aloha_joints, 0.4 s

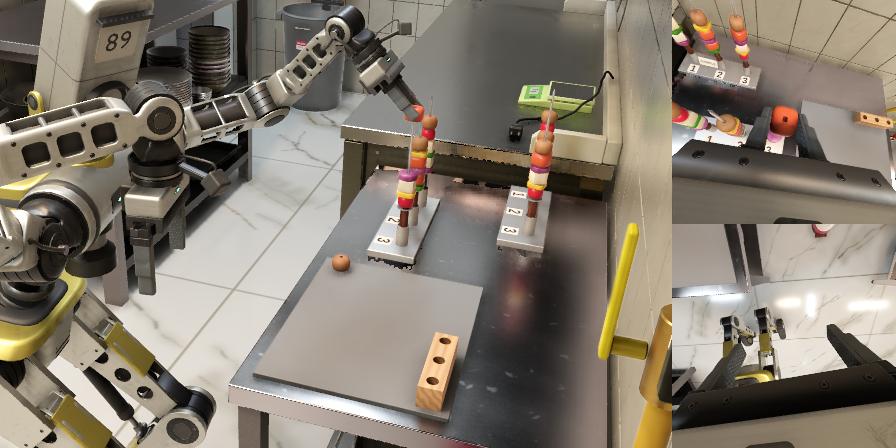R joints 7 129 27 114 -40 99 -144, 279 -292 276, 0 0 -100, 0 -100 0, 110. L joints 93 48 -46 85 -112 94 19, 579 307 311, 70 -11 -70, -16 -99 0, 33. Torso joints 236. Base. Camera 603 -1158 812, -10 88 -46, 99 14 5
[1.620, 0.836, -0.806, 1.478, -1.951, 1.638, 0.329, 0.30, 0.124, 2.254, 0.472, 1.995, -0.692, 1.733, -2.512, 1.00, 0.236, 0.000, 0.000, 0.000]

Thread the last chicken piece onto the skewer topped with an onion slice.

[1.559, 0.868, -0.805, 1.527, -1.954, 1.595, 0.345, 0.25, 0.118, 2.258, 0.474, 1.992, -0.691, 1.731, -2.513, 1.00, 0.236, 0.000, 0.000, 0.000]
